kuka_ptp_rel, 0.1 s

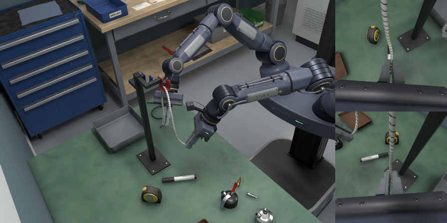R joints 12 40 11 67 5 37 -59, 708 -224 1018, 59 38 -71, 64 -76 12, 5. L joints -22 63 8 40 -25 51 -14, 727 -73 1026, 51 -28 -81, -65 -75 -15, 5. Torso joints 490. Camera 1243 522 1897, -44 -60 -67, -75 66 -9

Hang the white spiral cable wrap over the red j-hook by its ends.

R: GRIP(20.0)
L: PTP_REL {A1 -0.04, A2 0.03, A3 -0.01, A4 -0.07, A5 -0.01, A6 0.05, A7 0.01}
L: GRIP(28.0)
